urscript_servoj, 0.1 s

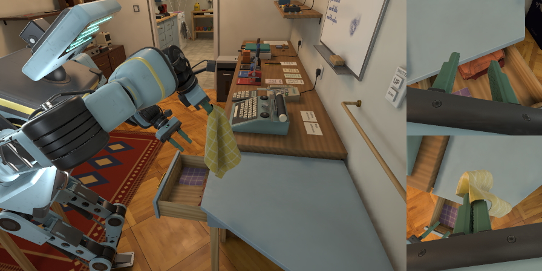R joints 146 29 -98 97 89 -68 57, 595 -74 1122, 54 22 -81, 27 -96 -8, 2. L joints 51 34 -40 132 21 -70 8, 493 92 886, 70 -44 -56, -66 -70 -27, 41. Torso joints 394. Base. Camera 546 -725 1459, 3 84 -55, 100 -5 -4
servoj([2.5395, 0.5139, -1.7074, 1.6957, 1.5464, -1.1924, 0.9949]) # right
rq_move(251) # right
servoj([0.8894, 0.5882, -0.7058, 2.3083, 0.3745, -1.2147, 0.1444]) # left
rq_move(159) # left
set_torso([0.394])
set_base([0.000, 0.000, 0.0000])

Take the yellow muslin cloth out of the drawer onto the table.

servoj([2.5417, 0.4939, -1.7122, 1.6836, 1.5374, -1.2001, 1.0282]) # right
rq_move(249) # right
servoj([0.8946, 0.4823, -0.7250, 2.2722, 0.2429, -1.2127, 0.2321]) # left
